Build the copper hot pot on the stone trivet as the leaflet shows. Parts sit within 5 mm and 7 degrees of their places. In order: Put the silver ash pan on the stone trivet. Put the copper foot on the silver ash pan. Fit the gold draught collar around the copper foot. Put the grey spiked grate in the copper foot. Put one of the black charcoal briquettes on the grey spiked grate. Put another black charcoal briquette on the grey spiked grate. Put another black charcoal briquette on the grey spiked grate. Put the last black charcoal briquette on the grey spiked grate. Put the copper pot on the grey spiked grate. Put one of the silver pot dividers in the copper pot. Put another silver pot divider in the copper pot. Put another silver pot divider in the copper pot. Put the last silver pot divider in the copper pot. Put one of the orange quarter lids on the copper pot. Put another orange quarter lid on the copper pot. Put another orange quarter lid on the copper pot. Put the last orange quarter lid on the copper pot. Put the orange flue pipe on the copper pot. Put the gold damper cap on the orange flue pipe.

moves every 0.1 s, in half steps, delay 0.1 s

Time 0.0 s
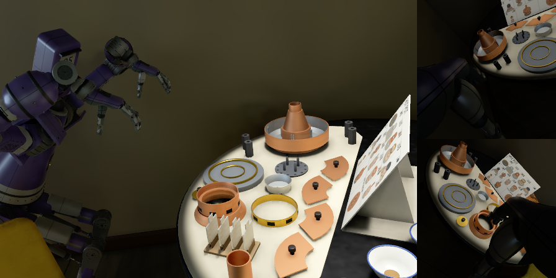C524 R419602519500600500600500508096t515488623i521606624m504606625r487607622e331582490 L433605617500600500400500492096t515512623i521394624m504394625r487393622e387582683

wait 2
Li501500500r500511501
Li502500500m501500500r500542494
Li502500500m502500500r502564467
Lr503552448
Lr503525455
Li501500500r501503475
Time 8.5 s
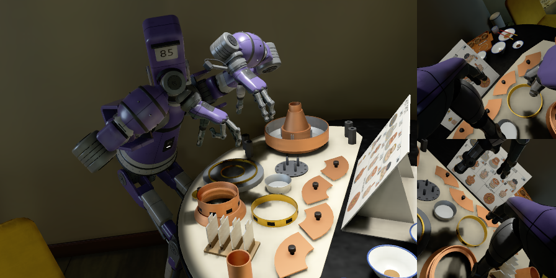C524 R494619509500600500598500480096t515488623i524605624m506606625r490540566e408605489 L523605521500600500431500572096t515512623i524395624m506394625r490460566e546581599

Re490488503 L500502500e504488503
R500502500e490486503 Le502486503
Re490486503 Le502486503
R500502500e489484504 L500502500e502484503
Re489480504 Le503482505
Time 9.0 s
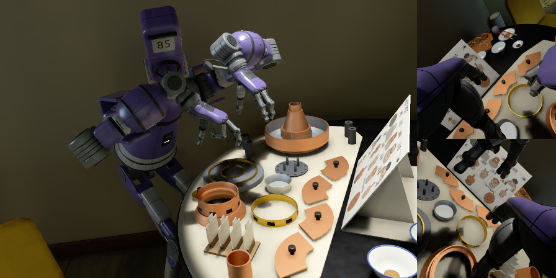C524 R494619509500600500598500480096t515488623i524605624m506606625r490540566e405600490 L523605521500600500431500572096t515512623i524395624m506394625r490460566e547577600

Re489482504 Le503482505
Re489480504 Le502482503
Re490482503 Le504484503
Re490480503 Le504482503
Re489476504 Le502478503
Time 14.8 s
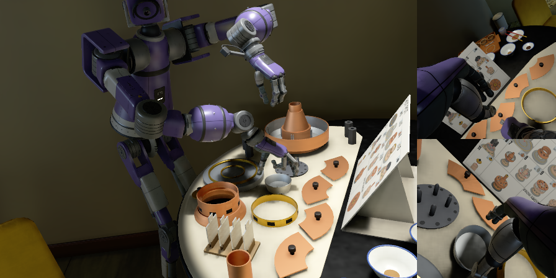C524 R539664532500600500598500480096t515488623i524605624m506606625r490540566e445597517 L537596522500600500431500572015t515468624i524438625m506438625r490460566e548548611

R499536503
R500534500500500500500t500503501i500494501m500497500
R500522500t500508501i500489501m500492500
R500510500t500512501i500486501m500488500
Rt500511500i500501500m500488500
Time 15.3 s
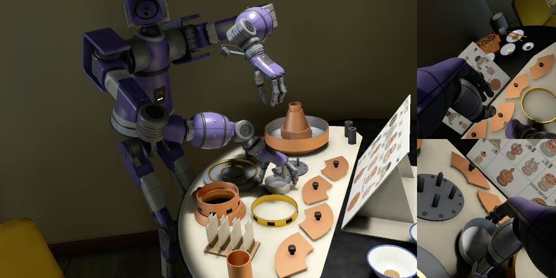C524 R539672532500600500598500480091t515493624i524597625m506601625r490540566e446601520 L537596522500600500431500572015t515468624i524438625m506438625r490460566e548548611

Rt500501500i500501500m500499500
Rt500507502i499494501m500499500r500500499
Rt499514502i499486501m500494500r500500497
Rt500521502i499486501m500491500
R500498500t500521502i499488501r500500497
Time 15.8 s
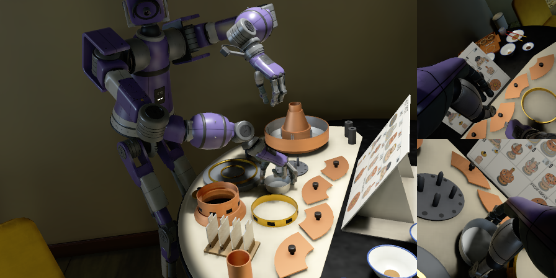C524 R539673532500600500598500480085t515496625i524596625m506596625r490540565e446601520 L537596522500600500431500572015t515468624i524438625m506438625r490460566e548548611

R498484501t501523501i499487501m500491500r500500497
R492464507
R473446522r500500497e477478472
R452438536e464478465
R433454549t501522501r500501497e454494471
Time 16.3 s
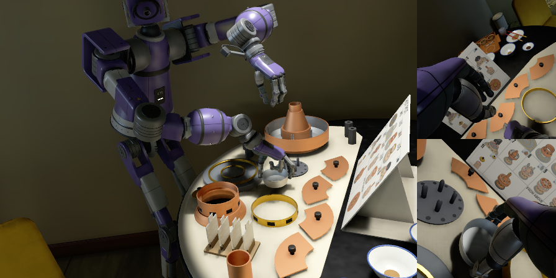C524 R536665534500600500598500480083t515497625i524595625m506596625r490540561e443598516 L537596522500600500431500572015t515468624i524438625m506438625r490460566e548547611

R420476559e450508480
R413490565e449516487
R414500567r500501498e455522493
R415512566e459528500
R424520557e463528507
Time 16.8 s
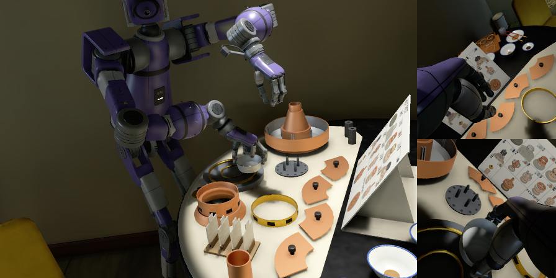C524 R515659550501600500598499480083t515497625i524595625m506596625r490542557e430601511 L537597522500600500431500572015t515468624i524438625m506438625r490460566e548548611

R442520544e471524509
R465518527e483518507
R483512514e492510502
hold
R500500500
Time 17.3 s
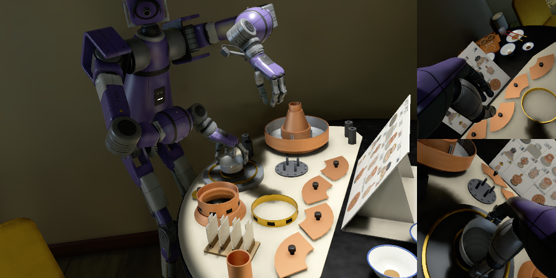C524 R502663560500600500598500480083t515497625i524595625m506596625r490542556e423606513 L537597522500600500431500572015t515468624i524438625m506438625r490460566e548548611

hold
hold
hold
R500502500
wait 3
R503508501
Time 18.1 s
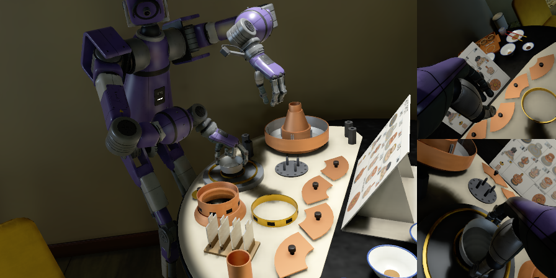C524 R502663560500600500598500480083t515497625i524595625m506596625r490542556e423606513 L537596522500600500431500572015t515468624i524438625m506438625r490460566e548548611

R504516503498500501500t502522501r500501500
R502518503
R501518502t502516501i499490501m500493500
R500512500t500505501i500497501m500498500
Rt499500500i500501500m500501500r500499500
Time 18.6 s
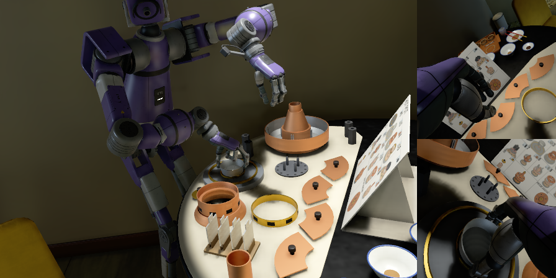C524 R502668561500600499598500480084t516497624i524595625m506595625r490543556e423608514 L537596522500600500431500572015t515468624i524438625m506438625r490460566e548548611

R500502500t499499500i500501500m500502500
Rt499499500i500502500m500502500
Rt500498500i500502500m500502500
Rt500495500i500506500m500506500r500499501
Rt500495499i499503500m500506500r500499505
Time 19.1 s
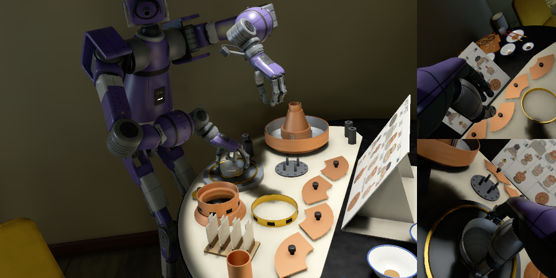C524 R502668561500600499598500480093t515492624i524601625m506599625r490542556e423609514 L537596522500600500431500572015t515468624i524438625m506438625r490460566e548548611

R500496500t500497500i500503500m500505500r500498506
R499484498r500498506
R500468496i500503499r500499505
R496454484500496500500r500500504
R490448469498490501500t500506501i500499500m500497500e486456467
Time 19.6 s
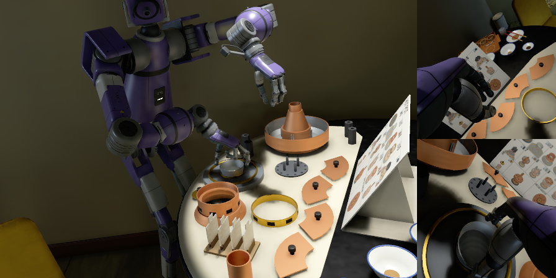C524 R502662559500600499598500482096t515490623i524602625m506604625r490540565e423606512 L537596522500600500431500572015t515468624i524438625m506438625r490460566e548548611

R483458450500480500500t500512501i500494500m500492500e467442457
R480472436500470500500t500515501i500491500m500488500e448434453 L498502501
R478480432500466500500t500512500i500493499m500488500 L491512500500502500500
R478482432501464502500t500511500i500492499m500488500 L484522500500508500500
R478484437503464501500t500513500i500490500m500488500 L472538500500518500500
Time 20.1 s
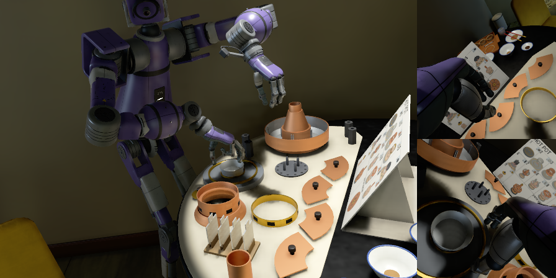C524 R497654545500600498600500505071t515506624i523592626m506591625r490540566e413592503 L536598522500600500432500573015t515468624i524438625m506438625r490460566e548548611

R482484439502464499500t500513500i500489500m500488500 L462552498500526500500e504518503
R482486444500464500500t500511500i500489500m500488500 L461554499500530500500e503522501
R481488442501464502500t500509500i500489500m500488500 L459554500500532500500e503528501
R481492442501464502500t500509500i500488500m500488500 L461556499500534500500
R484494443500464500500t500509500i500487500m500488500 L462550498500534500500
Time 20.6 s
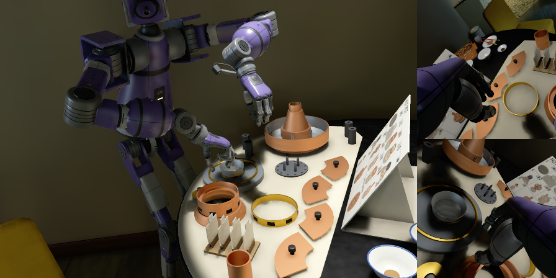C524 R491650527500600499591500542033t515524625i523573626m506570626r490540566e404573497 L524613522501600500457500590015t515468624i524438625m506438625r490460566e548556611

R482498444500464500500t500508500i500489500m500495500 L465550499500534500500
R482498444501462502500t500504500m500495500 L465548499500536500500
R480500445501462502500t500501499i500498499m500498499 L465546499499534503500
R481500442500462500500t501507498i500496499m500494499r500500499 L465546499499534503500
R480502440500462500500t500503499i500498499m500499499r500501500 L465548499500534500500e497518490
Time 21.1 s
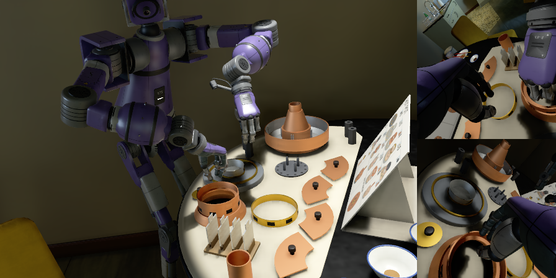C524 R486649512500600500574500568017t515531624i523563625m506562625r490540566e402574497 L515625522500600500486500599015t515468624i524438625m506438625r490460566e548562611

R482504439500464500500t501508498i500495499m500497499r500500498 L465548499500534500500
R480512436500466500500t501512496i499493498m500495498r500500497 L465548499500534500500
R479516434498468501500t501512496m500495498r500500497 L463550500500534500500
R483518450498478501500t499493502i500504501m500503501r500500502e531506503 L461552499500534500500
R490514466500488500500 L461552499498532501500
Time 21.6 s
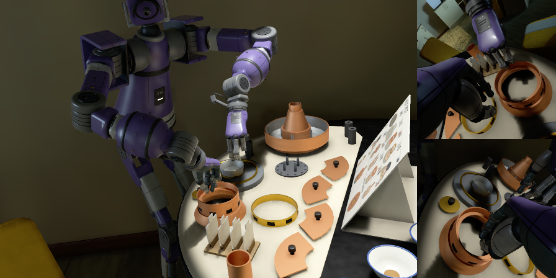C524 R481653494501600500548499588000t516543621i523556624m506557623r490540563e410579498 L504640521501600500522500598015t515468624i524438625m506438625r490460566e546569606

R494510481i501506502 L461556499500532500500
L462554498500528500500
L468542500500520500500
L478528501501510502500e489510485
L490514499
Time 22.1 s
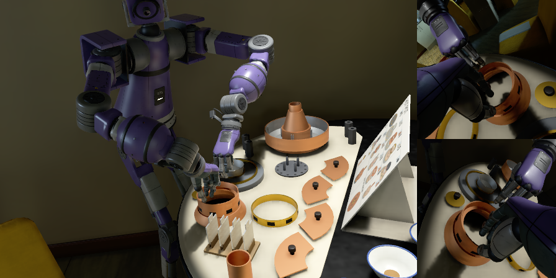C524 R480654492500600500546499589015t515532624i524562626m506562625r490540566e411579498 L495653521500600500543500590015t515468624i524438625m506438625r490460566e542575601

L497504499
hold
hold
R500514500 L502514499
R502530499 L503530501499502498500
R502538499 L503538501
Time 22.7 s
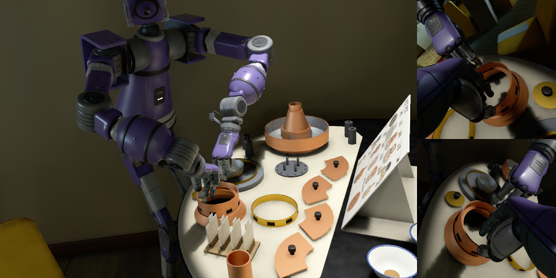C524 R480656492500600500546499589015t515532624i524562626m506562625r490540566e412581499 L495656521500600500543500590015t515468624i524438625m506438625r490460566e541577600

R500532500498500501500t500502501i500497500m500498501 L502534499t500497500i500503500m500503500
R500520500t500504501i500494500m500496501 L500522500t500495500i500505500m500505500
R501510502t500505500m500495500 Li500505500m500505500
Rt500506500i500494500m500494500 L500502500t500495500i500505500m500505500
Rt500506500i500494500m500494500 Lt500496500i500505500m500505500
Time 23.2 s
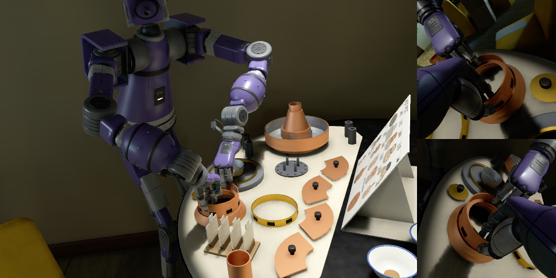C524 R480662492500600500546500589008t515535625i524557626m506558626r490540566e414584500 L495662521501600500544500590007t515464624i524442625m506442626r490460566e540580600

Rt500505500i500498500m500495500 Lt500496500i500501500m500501500
Rt500502499i499497499m500498499 Lt500495500
Rt501515494i498491496m500493495r500500499 Lt500493497i499505498m500505497r500500499
Rt503527487i496485493m499487492r500500497 Lt502481491i497513495m499513494r500500497
Rt505536481i495481491m498483490 Lt504470484i496519492m499519490
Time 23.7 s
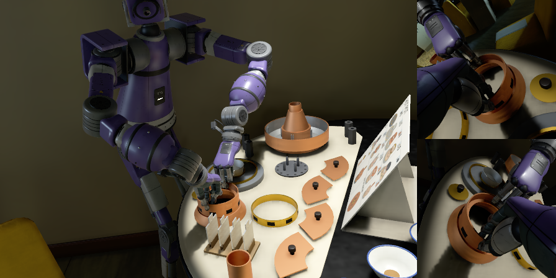C524 R480662492500600500546500589000t515540624i524554626m507554625r490540565e414584500 L495662521501600500544500590000t515459624i524444626m506444626r490459565e540581600

R500496500t504534481m498483490r500500497 L501498502t504468482i495520491m499519489r500500497
R501482502t504533482i495481491r500500497 L502482503i495518492m499518490r500500497
R501464506 L503464510t504467482m500517490r500500497
R507440524r500500497e478464489 L509442529r500500497e527460528
R513426548e474456487 L514428549r500500497e536448548
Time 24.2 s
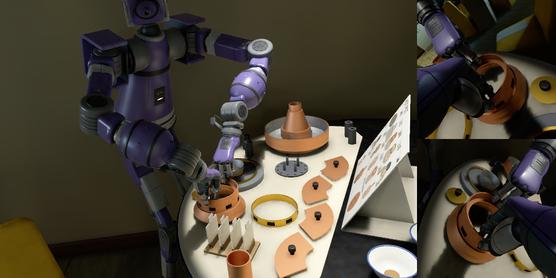C524 R481655495500600500546500589000t516541624i526554626m508554625r490540560e411580498 L496655524501600500543500590000t517459624i526446626m508446625r490459561e543576603

R519432570r500501497e479462491 L521434573e541454569
R522446588e487472493 L524448592i493518491r500499497e542462587
R524466596e501482497 L526470600501500502500e535474595
R526480603r500501498e511490499 L528482606
R527490602e523494501 L528494606r500499499
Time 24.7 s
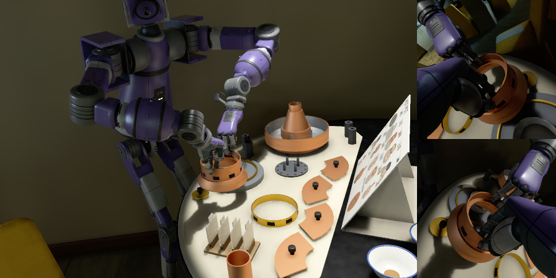C524 R487643519500600500546500589000t516541624i526554626m508554625r490541557e410573497 L502643548500600499543501590000t518460624i529446625m508446625r490458557e553568627

R527498602e531498503 L527502604
R526508600e540502505 L527510604
R524518592e542508506 L524520596i490518491m497516491r500499499
R517518566e535510505 L517522571
R510516542e524508505 L512518546
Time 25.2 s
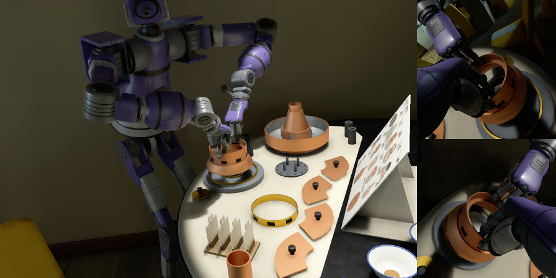C524 R494646542500600500546500589000t516541624i526554626m508554625r490542556e418574498 L508645572500600499543501590000t518459624i528446625m508446625r490457556e554567650

R505508518 L506510519
L501504506
hold
hold
R499506498499500498500 L501510502501502497500i491520490
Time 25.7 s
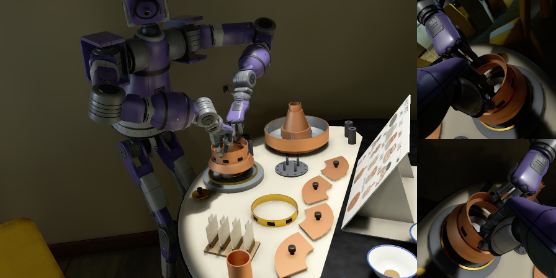C524 R495647546500600500546500589000t516541624i525554626m508554625r490542556e422575499 L509647575500600499543501590000t517459624i528446625m507446625r490457555e553567656

R498516497498502497500 L503520501503502496500
R498524497 L503524501
R496526497 L501528502
R498526497 L501528502
R498526497 L501528502
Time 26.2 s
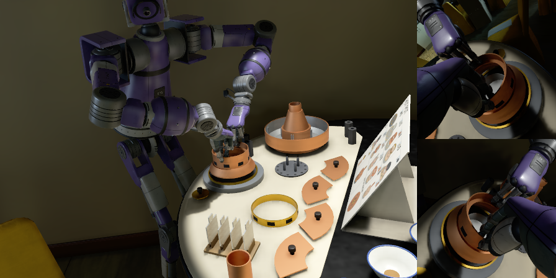C524 R495653546501600500547500588000t516541624i525554626m508554625r490542556e421579499 L509653576501600500544499590000t516459624i524445625m507446625r490457555e553570654

R498522497500500500500 L503524501
R498516497t503525488i495485494m498487493r500501500 L503518501t503475488i496515493m498513493
R498510497t501509497i498495498m499495498 L503512501t501491497i498505498m499504498
Rt500499500i500501500m499500500r500499500 Lt500501500i500499500m500499500
Rt499499500m499501500r500499500 L501504502t500501500i500499500m500499500
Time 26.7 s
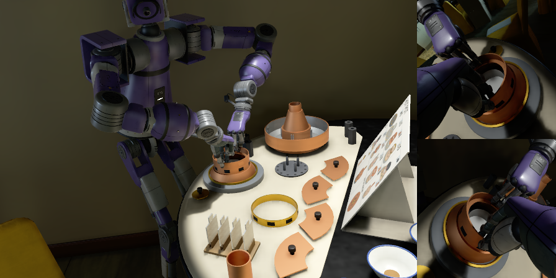C524 R495657546502600500547499588000t517540624i525555626m508555626r490543556e421581500 L510657576501600500544499590000t516459624i524445626m507445626r490457555e553572653

Rt500498500i500501500m500501500 Lt500502500i500499500m500499500
Rt500498499i500502499m500502499 Lt500502500i500499500m500499500
Rt500494500i500506500m500505499r500500502 L502502499t500506500i500495499m500495499r500501502
Rt499495500i499506499m499505499r500499505 Lt499506500i499495499m499495499r500501505
R500498500t499496501i498504500m499504500r500498506 L500498500i499496499r500502508
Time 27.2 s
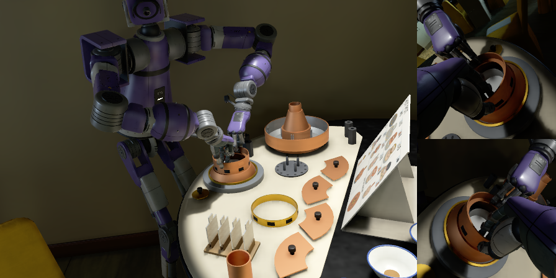C524 R495657546501600500547500588009t516536624i526560626m508560625r490542557e421581500 L510658576501600500544499590009t516464624i525440625m507440625r490457556e553573653

R500484500t499498500i498500499m499501500r500498506 L499484498i499499500m499499500r500502507
R502468499i499499500r500500505e499476494 L503468496m500501500r500501505
R503456494500502500500 L508452486500498500500
R504454486500506500500t500496500i500503500m499503500 L515446473501492502500t500505501i500497500m500497500r500500502
R507464475501516502500t500492500i500508500m499507500r500500501 L526458453502482503500t500509501i500493500m500492500
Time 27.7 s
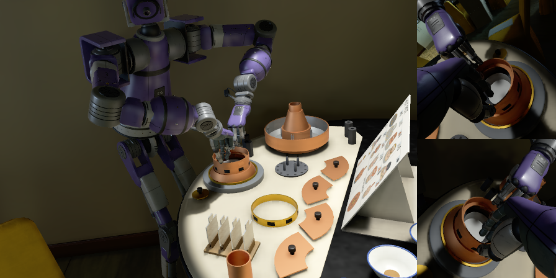C524 R495650545502600499548500588014t515533624i524562625m507562625r490540565e421577499 L511649574501600500542499591014t515467624i524438625m507438625r490459565e553569654

R509476467502526503500i500507500m500507500 L535476436503472505500e507488459
R512488464504532503500 L538490433501468506500t500505500
R512494461504536503500 L539496435501466506500
R512500464502536503500 L537504440500464509500
R510504465502536503500e491486496 L535510444499464507500
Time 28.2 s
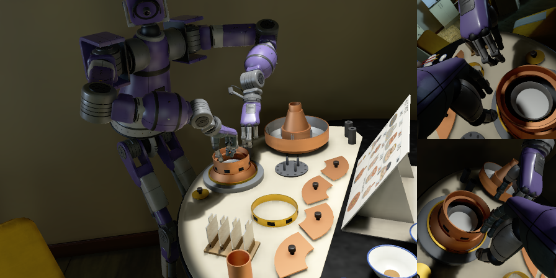C524 R498645535499600502573500569029t515525624i524569625m507569625r490540566e416573497 L521645555494600502512499599030t515476624i524431625m507430625r490460566e554568642

R509508467504536503500 L535518444499466507500
R509510467504536503500 L533522445498466505500
R509512467504536503500 L532526447498464505500e493528463
R509512467503536501500 L532528447497464506500e491528464
R508512470503536501500 L531528446497466506500
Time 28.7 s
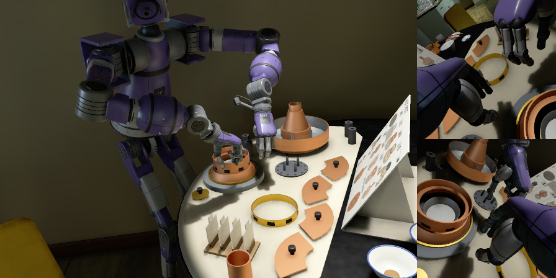C524 R500648527497600506591500543029t515525624i524569625m507569625r490540566e414571497 L529650541487599499482499598030t515476624i524431625m507430625r490460566e553574634

R508512470505536502500 L532530447497466506500
R508512470505538502500 L535530444497464506500
R507512471503538501500 L535530444496464505500
R507512471504536500500 L536532441496466505500
R507512471504536500500 L536532438496466505500e472532447
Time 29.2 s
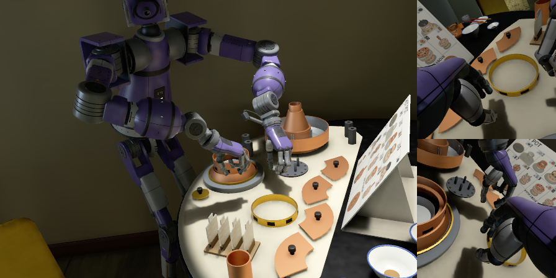C524 R502651519499599510600500509029t515525624i524569625m507569625r490540566e413572497 L539659526482598491450499587030t515476624i524431625m507430625r490460566e549584622

R507512468504538500500 L538534437496466505500e467528441
R508512470504538500500 L535532439495470503500e465528442
R507512471504538500500 L528526452496480500500e469522453
R507512471503536498500 L519518469497490499500
R508512470503538498500 L511506482
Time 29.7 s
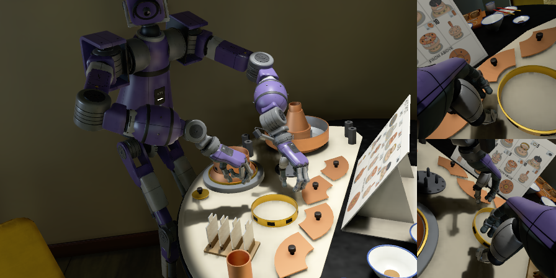C524 R505654510504599515596500474029t515525624i524569625m507569625r490540566e411578498 L547667510482597483430499572030t515476624i524431625m507430625r490460566e540591607

R507514471503536498500
R507512471503536498500
R507512471503536498500e506518506
R508514470503536498500
R508514470503536496500
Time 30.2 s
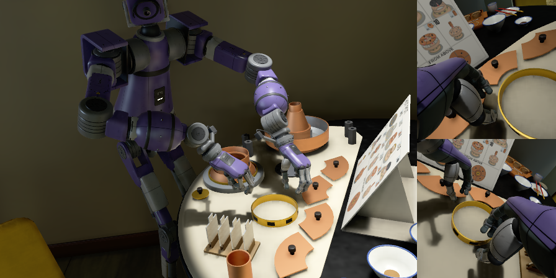C524 R507658502511598516582500442029t515525624i524569625m507569625r490540566e411584500 L548667509482597482430500571030t515476624i524431625m507430625r490460566e539592605

R509514467503538496500
R509514467503536496500
R508516466503538496500
R508518466503536496500
R510520465503534496500
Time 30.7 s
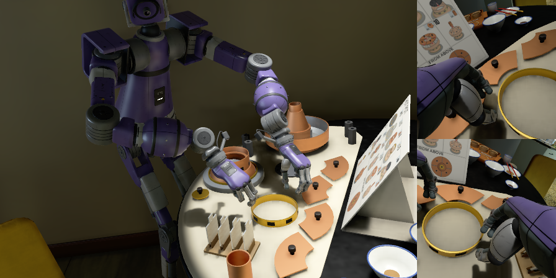C524 R510662492520597513553500415029t515525624i524569625m507569625r490540566e415592503 L548667509482597483430500571030t515476624i524431625m507430625r490460566e539592605

R509520467501530497500e525514511
R508518470499522498500e523510508
R506516478499512498500e515508506
R503510489
R502500495500502500500
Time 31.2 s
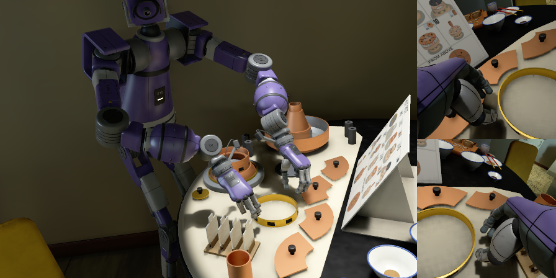C524 R512667485524597510538500408029t515525624i524569625m507569625r490540566e419595505 L548667509482597483430500571030t515476624i524431625m507430625r490460566e539592605

R500500500
hold
hold
hold
R500516500 L501516497498498501500
R503532501 L500530496
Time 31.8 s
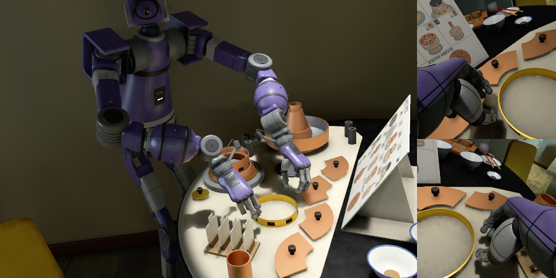C524 R512668485524597510538500407029t515525624i524569625m507569625r490540566e420596505 L548668509482597482429500571030t515476624i524431625m507430625r490460566e538593605

R503538501 L498538497
R500532500 L501532497
R502522503 L497522499
R507508505 L493506495
R509500504 L493500495
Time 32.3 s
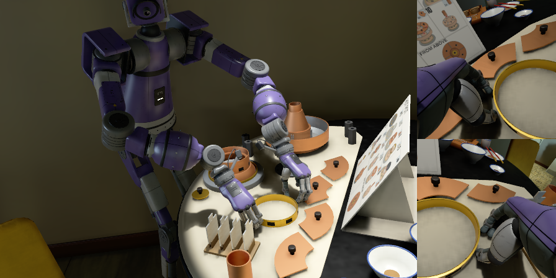C524 R513675485524597510538500407029t515525624i524569625m507569625r490540566e422600508 L547675508482597482429500571030t515476624i524431625m507430625r490460566e534597602

R506500503 L493500495
R505500504
R504498503 L496498497
R503484505t501499501 L496486500
R500468512 L492468507
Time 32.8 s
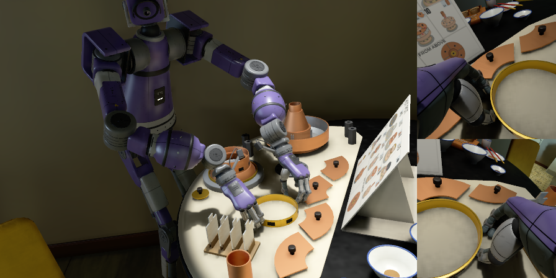C524 R514674486524597510538500407029t514525624i523569625m507569625r490540566e422599508 L547674508482597482429500570030t514475624i523431625m507430625r490460566e535597603

R492450530t502499501e477476483 L486448524t502500500e537472537
R482438549e469474481 L477436545e548466556
R475432565e465478483 L470434561t503501500e546468570
R471436574t503499500e468482488 L466436570e538472572
R470438577e475484491 L465438572t504501500e534472573
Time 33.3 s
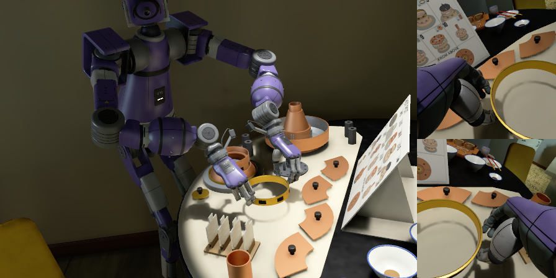C524 R508658499524597509537500407030t514524625i523569625m507569625r490540566e414594504 L541659521483597481429501570030t514476624i523431625m507430625r490460566e546589618

R469438579e482486492 L463436573e529470571
R469444579e488490495 L463444576i501500501e522472568
R466448583t503500500e494496497 L460448580t504500501e519474570
R463468590e502508503 L459468585501502502500
R462486595500500500500e509520508 L455486592t504500501
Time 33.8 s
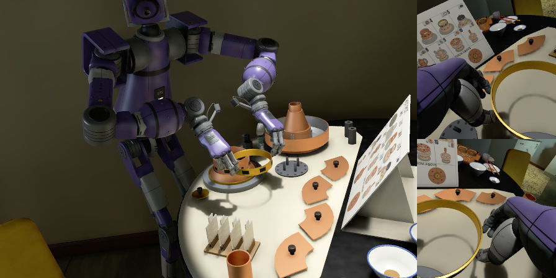C524 R498645521524597509537500407030t514524625i523570625m507569625r490540566e411593503 L532645543483597481429501570030t514476625i524430626m507430625r490460566e551583638

R461494598i501499500e517526514 L456494593t504500500
R461502598e522534519 L456502593i500501499
R464512591t503500500e525540525 L459510585t504500500
R466520583e525542527 L459520578
R475520562t504500500e518536524 L469520559
